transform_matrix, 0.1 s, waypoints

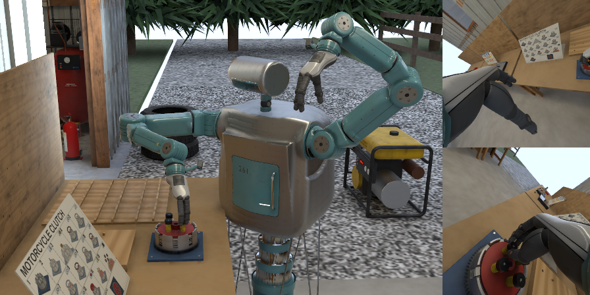R 461 -43 107, 6 6 -100, 67 74 8, 14, tips 12 31 124, 24 58 125, 6 61 125. L 325 306 496, 0 0 -100, -100 0 0, 96, tips 15 12 123, 21 -106 124, 4 -106 125. Base. Camera 1563 1000 776, -75 -60 -28, -63 78 0
right matrix: -0.742 0.668 0.058 0.461 0.670 0.740 0.059 -0.043 -0.003 0.082 -0.997 0.107; gripper: 0.014; thumb: 0.012 0.031 0.124; index: 0.024 0.058 0.125; middle: 0.006 0.061 0.125
left matrix: 0.000 -1.000 -0.002 0.325 -1.000 0.000 0.000 0.306 0.000 0.002 -1.000 0.496; gripper: 0.096; thumb: 0.015 0.012 0.123; index: 0.021 -0.106 0.124; middle: 0.004 -0.106 0.125
base: 0.000 0.000 0.000

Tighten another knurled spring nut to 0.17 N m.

right matrix: -0.741 0.669 0.059 0.462 0.672 0.739 0.057 -0.044 -0.005 0.082 -0.997 0.107; gripper: 0.017; thumb: 0.012 0.030 0.124; index: 0.025 0.061 0.125; middle: 0.006 0.064 0.126
left matrix: 0.000 -1.000 0.000 0.325 -1.000 0.000 0.000 0.306 0.000 0.000 -1.000 0.495
